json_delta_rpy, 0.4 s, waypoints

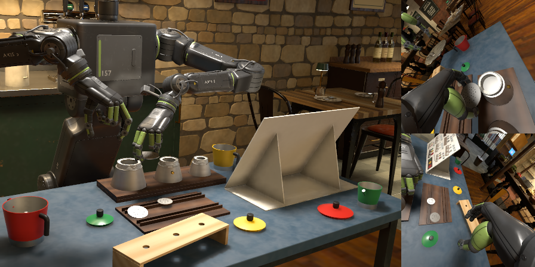R 474 -246 253, 0 0 -100, 64 77 0, 55, tips 15 11 125, 24 82 125, 7 82 125, -10 40 66, -22 39 60. L 323 -27 126, 1 -1 -100, -34 94 -2, 63, tips 15 -8 124, 24 -86 125, 6 -86 125, -10 -40 63, -21 -39 57. Base. Camera 1501 -795 567, -75 61 -26, 62 78 6

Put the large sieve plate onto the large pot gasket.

{"right": {"position": {"x": -0.6, "y": -0.2, "z": 0.0}, "rotation": {"roll": -0.2, "pitch": -0.1, "yaw": -0.1}, "grip": 0.57, "index": {"index_x": 0.0, "index_y": -0.1, "index_z": -0.1}, "ring": {"ring_x": -0.1, "ring_y": 0.1, "ring_z": 0.4}, "little": {"little_x": 0.3, "little_y": 0.0, "little_z": 0.6}}, "left": {"position": {"x": -48.0, "y": -34.6, "z": -8.9}, "rotation": {"roll": -0.3, "pitch": 0.1, "yaw": -9.4}, "grip": 0.50, "thumb": {"thumb_x": 0.0, "thumb_y": -2.8, "thumb_z": 0.0}, "index": {"index_x": -0.1, "index_y": 1.3, "index_z": 0.0}, "middle": {"middle_x": 0.0, "middle_y": 1.3, "middle_z": -0.1}, "ring": {"ring_x": -0.1, "ring_y": -0.1, "ring_z": -0.1}, "little": {"little_x": 0.2, "little_y": 0.0, "little_z": -0.2}}, "base": {"forward": 0.2, "left": 0.3, "turn_left": 0.0}}
